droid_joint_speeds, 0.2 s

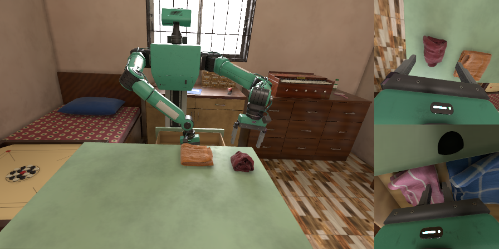R joints 83 -4 -127 83 -94 42 -87, 485 127 673, 0 18 -98, -3 -98 -18, 28. L joints 71 41 -64 68 77 -91 24, 734 343 900, 6 -13 -99, 0 -99 13, 105. Torso joints 604. Base. Camera 1516 68 1320, -92 2 -40, 0 100 4

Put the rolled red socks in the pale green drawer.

[0.12, 0.07, 0.03, 0.18, 0.00, 0.03, 0.06, 0.75, 0.00, 0.00, 0.00, 0.00, 0.00, 0.00, 0.00, 0.04, 0.001, 0.000, 0.000, 0.00]
